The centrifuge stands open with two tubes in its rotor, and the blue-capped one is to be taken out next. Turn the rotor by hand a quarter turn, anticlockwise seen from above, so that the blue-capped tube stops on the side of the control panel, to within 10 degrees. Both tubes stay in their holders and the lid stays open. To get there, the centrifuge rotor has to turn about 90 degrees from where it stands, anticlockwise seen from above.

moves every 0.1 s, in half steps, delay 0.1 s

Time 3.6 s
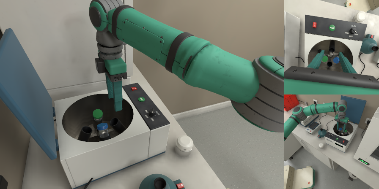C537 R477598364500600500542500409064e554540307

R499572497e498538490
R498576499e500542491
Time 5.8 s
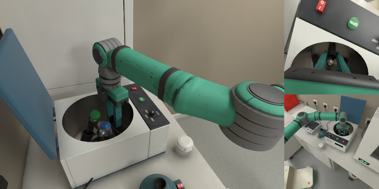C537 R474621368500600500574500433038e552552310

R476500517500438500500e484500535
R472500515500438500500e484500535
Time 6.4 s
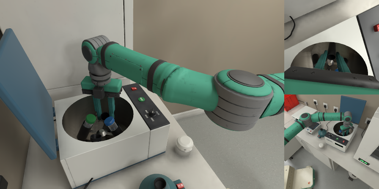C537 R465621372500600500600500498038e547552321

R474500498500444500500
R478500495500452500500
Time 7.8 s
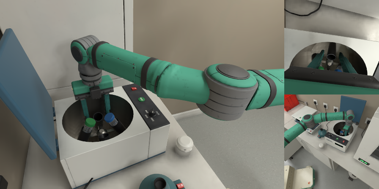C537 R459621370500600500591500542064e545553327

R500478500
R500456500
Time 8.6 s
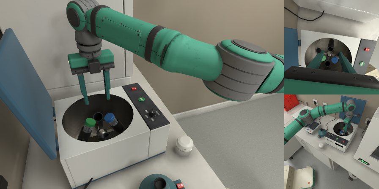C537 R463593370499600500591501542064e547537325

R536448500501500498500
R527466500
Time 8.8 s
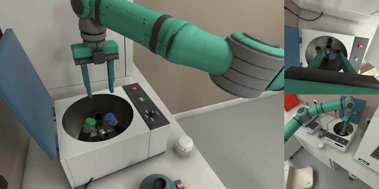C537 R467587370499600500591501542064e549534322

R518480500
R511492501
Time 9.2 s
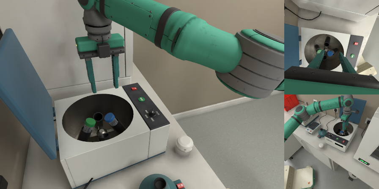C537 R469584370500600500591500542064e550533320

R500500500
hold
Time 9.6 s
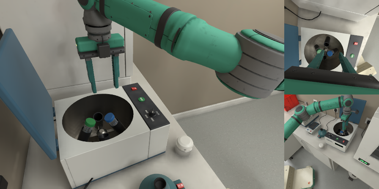C537 R469584370500600500591500542064e550533321

hold
hold
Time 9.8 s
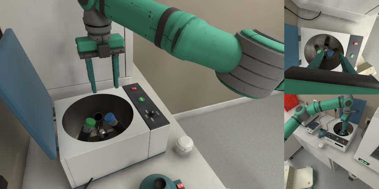C537 R469584370500600500591500542064e550533321

hold
hold
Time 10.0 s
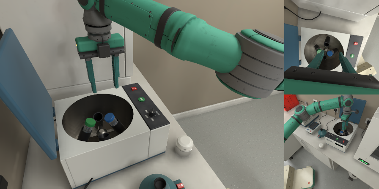C537 R469584370500600500591500542064e550533321

done
